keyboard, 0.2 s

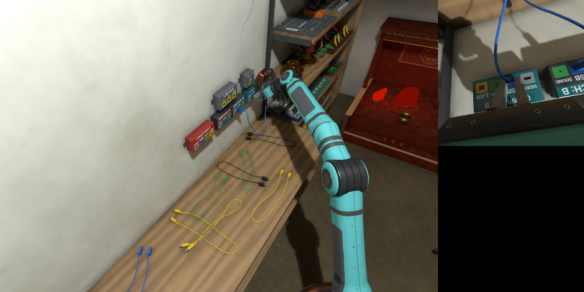R 159 771 1209, -64 61 47, -60 0 -80, 17. Camera 1037, -4 68 73, 100 6 0

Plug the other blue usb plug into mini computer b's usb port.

> d2 z13
